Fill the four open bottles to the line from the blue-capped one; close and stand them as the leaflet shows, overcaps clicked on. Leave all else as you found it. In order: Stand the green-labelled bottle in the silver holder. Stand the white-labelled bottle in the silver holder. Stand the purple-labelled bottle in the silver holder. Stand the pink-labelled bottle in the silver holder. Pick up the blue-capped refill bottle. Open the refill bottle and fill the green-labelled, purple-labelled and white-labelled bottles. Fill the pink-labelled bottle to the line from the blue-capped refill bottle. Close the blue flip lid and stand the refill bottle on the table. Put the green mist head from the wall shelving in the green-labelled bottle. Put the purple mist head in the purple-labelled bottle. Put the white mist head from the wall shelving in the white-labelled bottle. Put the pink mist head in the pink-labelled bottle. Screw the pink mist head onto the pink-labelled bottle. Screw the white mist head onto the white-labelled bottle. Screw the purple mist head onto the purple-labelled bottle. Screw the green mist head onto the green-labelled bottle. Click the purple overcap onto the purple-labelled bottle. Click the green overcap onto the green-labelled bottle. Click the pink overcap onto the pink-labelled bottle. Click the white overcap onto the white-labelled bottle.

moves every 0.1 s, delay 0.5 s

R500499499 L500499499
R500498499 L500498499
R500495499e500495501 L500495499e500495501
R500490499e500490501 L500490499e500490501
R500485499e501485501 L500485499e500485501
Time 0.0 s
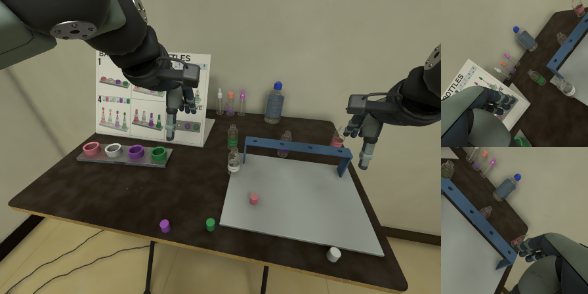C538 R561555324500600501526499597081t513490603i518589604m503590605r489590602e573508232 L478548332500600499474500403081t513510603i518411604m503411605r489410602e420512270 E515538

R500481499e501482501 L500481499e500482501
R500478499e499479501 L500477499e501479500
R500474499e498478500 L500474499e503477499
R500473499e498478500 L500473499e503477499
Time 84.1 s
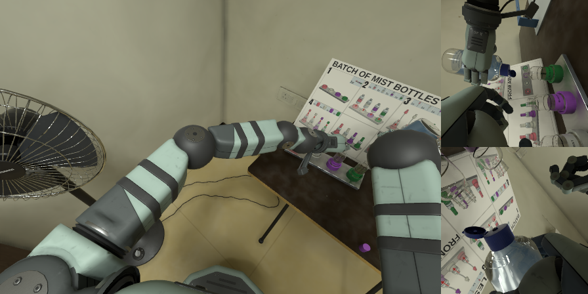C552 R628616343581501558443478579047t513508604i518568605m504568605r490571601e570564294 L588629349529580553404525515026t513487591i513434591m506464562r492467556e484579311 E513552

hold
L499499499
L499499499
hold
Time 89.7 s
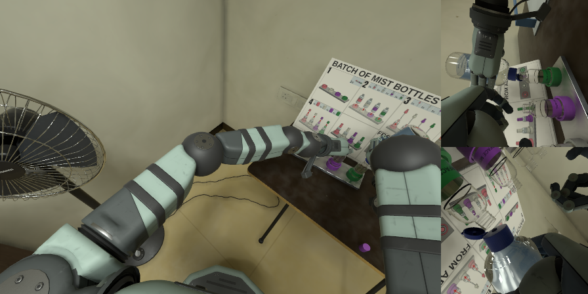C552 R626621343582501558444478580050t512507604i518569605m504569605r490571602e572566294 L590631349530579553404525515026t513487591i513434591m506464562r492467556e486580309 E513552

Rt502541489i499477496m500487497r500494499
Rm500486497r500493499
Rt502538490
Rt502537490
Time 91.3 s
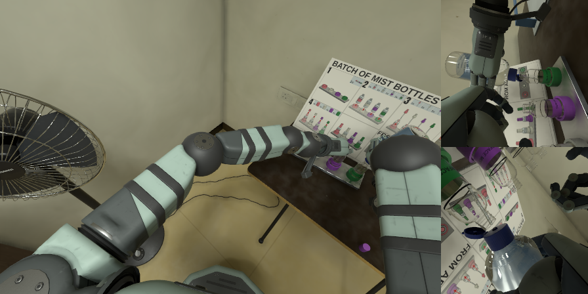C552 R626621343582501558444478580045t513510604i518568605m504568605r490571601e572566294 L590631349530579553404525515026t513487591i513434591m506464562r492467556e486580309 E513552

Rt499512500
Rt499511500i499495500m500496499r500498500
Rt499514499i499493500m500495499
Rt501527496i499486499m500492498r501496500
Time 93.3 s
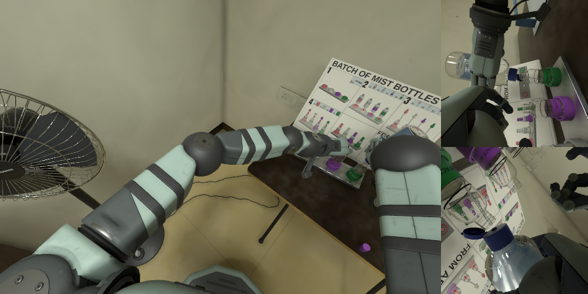C552 R626621343582501558444478580045t513510604i518567605m504568605r490571602e572566294 L590631349530579553404525515026t513487591i513434591m506464562r492467556e486580309 E513552

Rt499515499i499492500m500494499r500496500
Rt499513500i499493500r500497500
Rt499511500i499494500m500495499
Rt499511500i500494500r500498500
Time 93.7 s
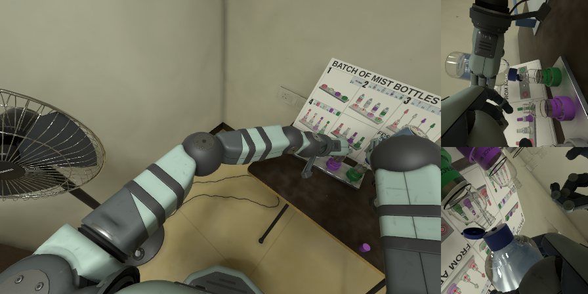C552 R626621343582501558444478580045t513510604i518567605m504568605r490571602e572566294 L590631349530579553404525515026t513487591i513434591m506464562r492467556e486580309 E513552

Rt499510500i500495500m500496499
Rt499512500i500494500
Rt500519499i499490500m500494499r500497500
Rt500520498
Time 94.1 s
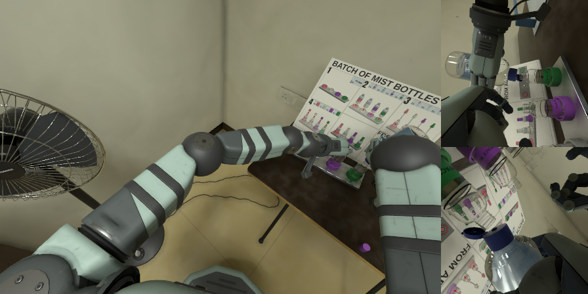C552 R626621343582501558444478580048t513508604i518569605m504568605r490571602e572566294 L590631349530579553404525515026t513487591i513434591m506464562r492467556e486580309 E513552

Rm500493498
Ri500489499
hold
hold
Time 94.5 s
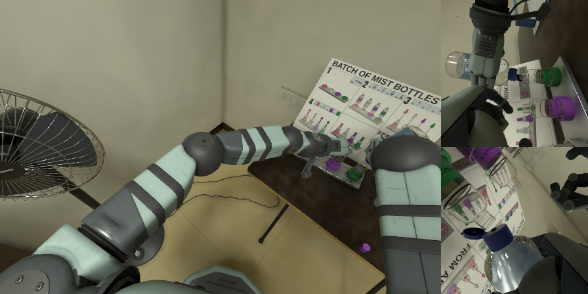C552 R626621343582501558444478580049t513507604i518569605m504568605r490571602e572566294 L590631349530579553404525515026t513487591i513434591m506464562r492467556e486580309 E513552

hold
hold
hold
hold
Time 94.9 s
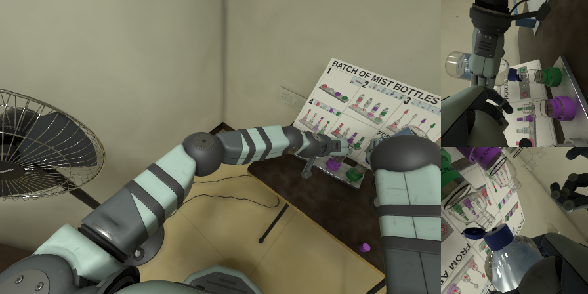C552 R626621343582501558444478580047t513509604i517569605m504568605r490571602e572566294 L590631349530579553404525515026t513487591i513434591m506464562r492467556e486580309 E513552

hold
R495487501 L489499507
R491477504t499515499i500492500m500494499 L479499514
R482480511t499512500i500493500m500495499 L473498518
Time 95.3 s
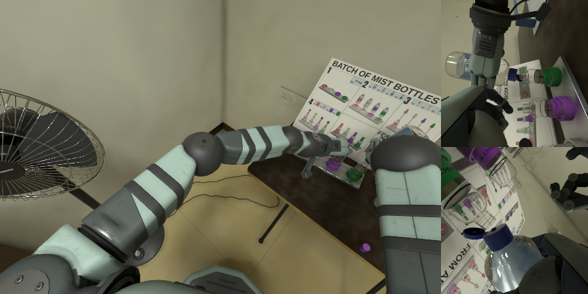C552 R626621343582501558444478580047t513509604i518568605m504568605r490571602e572566294 L590631349530579553404525515026t513487591i513434591m506464562r492467556e486580309 E513552

R474491517t499511500i499494500 L474498518500500499500
R472499520t499510500m500496499r500498500 L476499518
R474504519t499510500i499495500 L480500514
R482511513500499500500t499509500i500495500 L488499508
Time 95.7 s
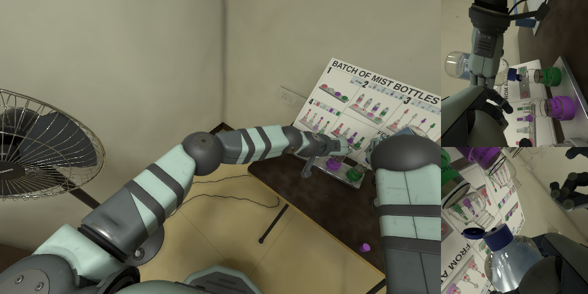C552 R626619343582501558444478580047t513509604i518568605m504568605r490571602e571564294 L588631350529579553404525515026t513487591i513434591m506464562r492467556e484580310 E513552

R490517505 L495498502
R496513500i500495500
R498503499t499509500
Rt499508500i500496500
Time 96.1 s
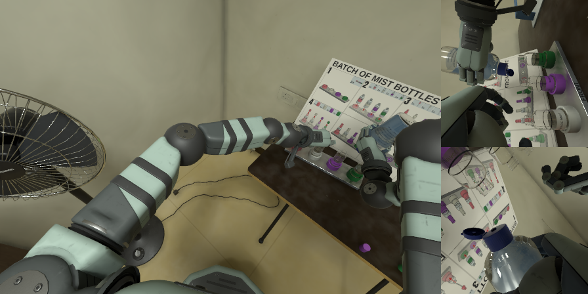C552 R617615351582501557444478580049t513507604i518569605m504568605r490571602e574554291 L578631358530579553405526515026t513487591i513434591m506464562r492467556e476579315 E513552

Rm500497500
Rr500499500 L498499499
hold
L498499499
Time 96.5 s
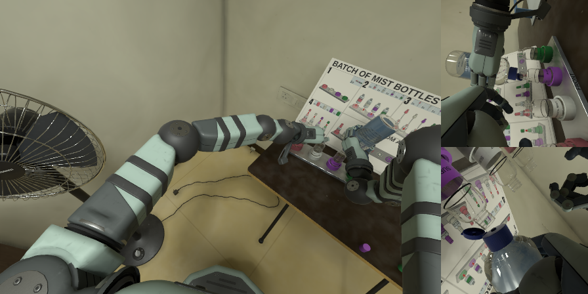C552 R612620354582500558444478580049t513507604i518569605m504568605r490571602e576557291 L575631360530579553405526515026t513487591i513434591m506464562r492467556e473579315 E513552

hold
hold
hold
Rt500518499i499490500m500494499r500497500
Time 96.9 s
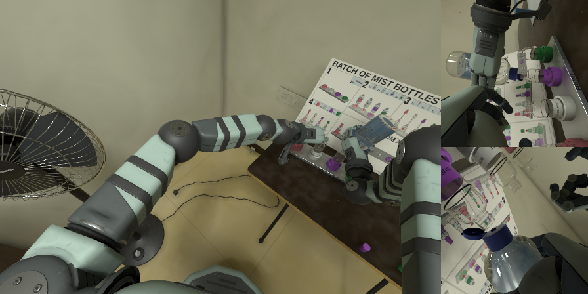C552 R612620354581500558443478580050t513507604i518569605m504569605r490571602e576557291 L575631360530579553405526515026t513487591i513434591m506464562r492467556e474579316 E513552

Rt502532494i499482498m500490498r500495499 L498499499
Rt503541489i499477496m500487497r500494499
Rm500487496r500493499
Rt502537490m500487496
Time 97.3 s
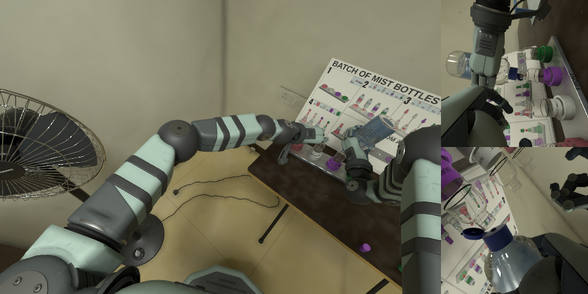C552 R612620354581501558443478580050t513507604i518569605m504569605r490571602e576557291 L575631360530579553405526515026t513487591i513434591m506464562r492467556e473579316 E513552

Rr500493499
hold
hold
hold
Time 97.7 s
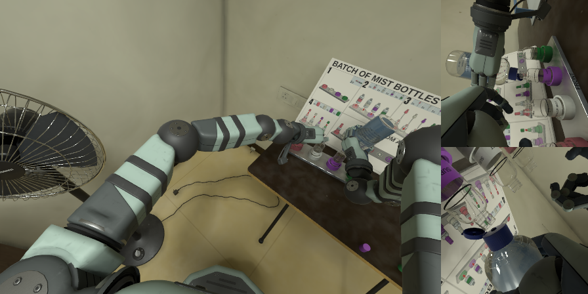C552 R612620354581501558443478580045t513510604i518568605m504568605r490571602e576557291 L575631360530579553405526515026t513487591i513434591m506464562r492467556e473579316 E513552

hold
hold
hold
hold
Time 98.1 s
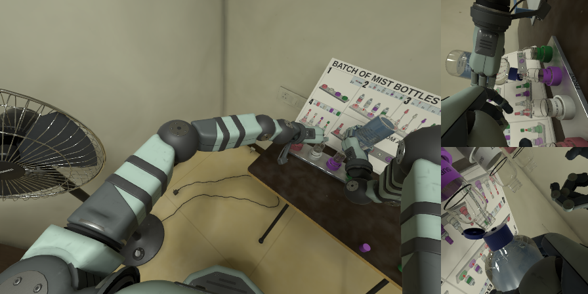C552 R612620354581501558443478580045t513510604i517568605m503567605r489570602e576557291 L575631360530579553405526515026t513487591i513434591m506464562r492467556e473579316 E513552

Rt501534492i500480497m501489497
Rt499526496i500485499m501491498r501495500
Rt499519498i500489500m500493499
Rt498516499i500491500m500494499r500496500
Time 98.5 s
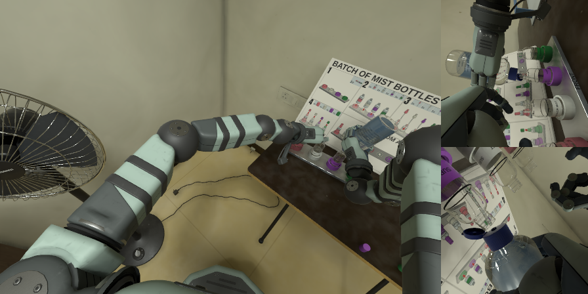C552 R612620354581501558443478580045t513510604i517568605m503567605r489570602e576557291 L575631360530579553405526515026t513487591i513434591m506464562r492467556e473579316 E513552

Rt499513500i500492500m500495499r500497500
Rt499512500i499493500
Rt499511500i499494500m500496499r500498500
Rt499511500
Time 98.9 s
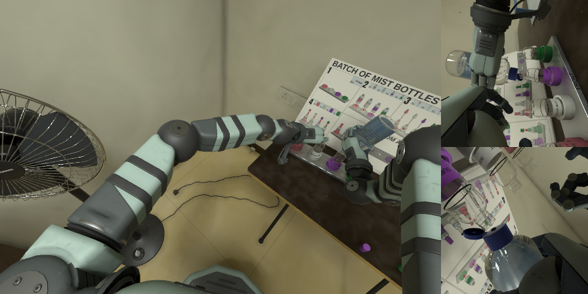C552 R612620354581501558443478580045t513510604i518568605m504568605r490570602e576557291 L575631360530579553405526515026t513487591i513434591m506464562r492467556e473579316 E513552

Rt500510500i500495500m500497499
Rr500498500
Rt500509500
hold
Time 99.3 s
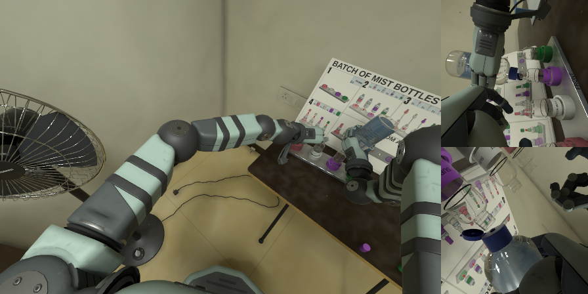C552 R612620354581501558443478580048t512507604i518569605m504568605r490571602e576557291 L575631360530579553405526515026t513487591i513434591m506464562r492467556e473579316 E513552

hold
Rr500499500
hold
Rt500510500r500498500
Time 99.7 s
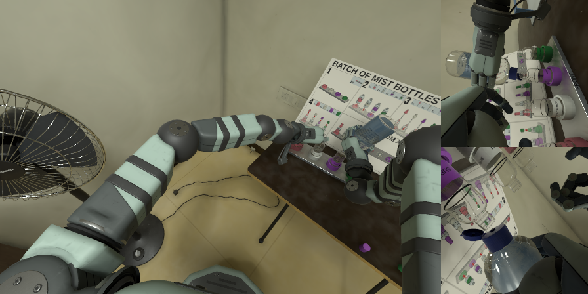C552 R612620354581501558443478580049t512507604i518569605m504568605r490571602e576557291 L575631360530579553405526515026t513487591i513434591m506464562r492467556e473579316 E513552

Rt501523498i499488499m500493499r500497500
Rt502536492i499480497m500489498r500495499
Rt503540489i499477496m500487497r500494499
Rr500493499
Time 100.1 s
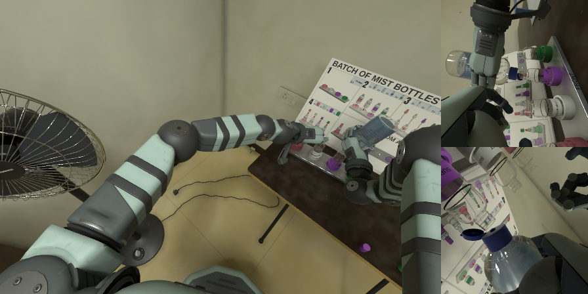C552 R612620354581501558443478580049t513507604i518569605m504568605r490571602e576557291 L575631360530579553405526515026t513487591i513434591m506464562r492467556e473579316 E513552

Rt502536490m500487496r500493499
hold
hold
hold
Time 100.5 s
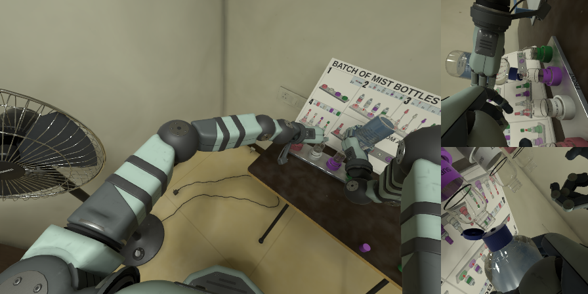C552 R612620354581501558443478580046t513509604i518569605m504568605r490571602e576557291 L575631360530579553405526515026t513487591i513434591m506464562r492467556e473579316 E513552

hold
hold
hold
hold
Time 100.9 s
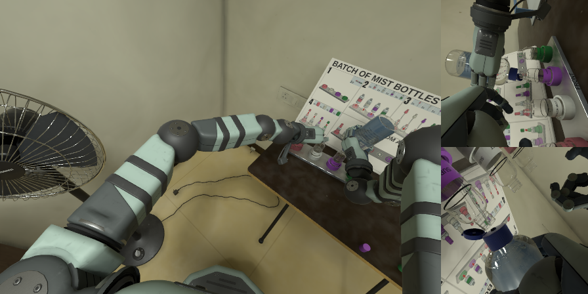C552 R612620354581501558443478580044t513511604i517568605m503567605r489570601e576557291 L575631360530579553405526515026t513487591i513434591m506464562r492467556e473579316 E513552

hold
Rt501533492i500480497m501489497
Rt499525496i500485499m501491498r501495500
Rt499519498i500489499m501493498
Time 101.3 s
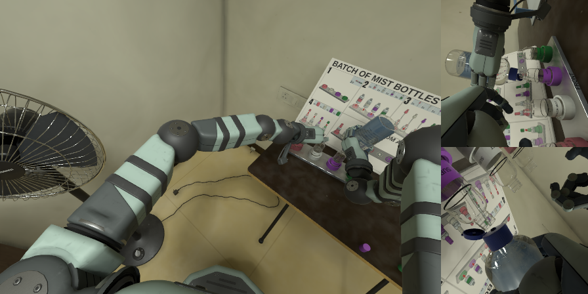C552 R612620354581501558443478580044t513511604i517568605m503567605r489570601e576557291 L575631360530579553405526515026t513487591i513434591m506464562r492467556e473579316 E513552

Rt499515499i499491500m500495499r500496500
Rt499513500i499492500r500497500
Rt499511500i500494500m500495499
Rt499511500i500494500m500496499
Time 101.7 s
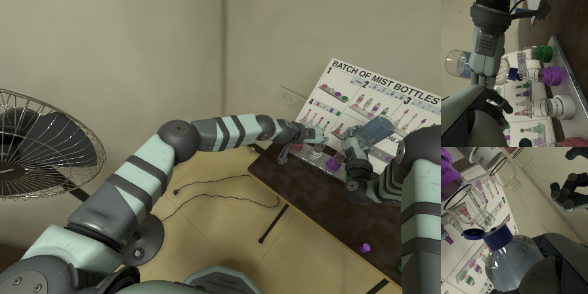C552 R612620354581501558443478580044t513510604i518568605m503567605r489570601e576557291 L575631360530579553405526515026t513487591i513434591m506464562r492467556e473579316 E513552

Rt499510500i500495500r500498500
Rt499514500i499493500
Rt501527496i499486498m500492498r500496500
Rt503540489i499478496m500488497r500494499
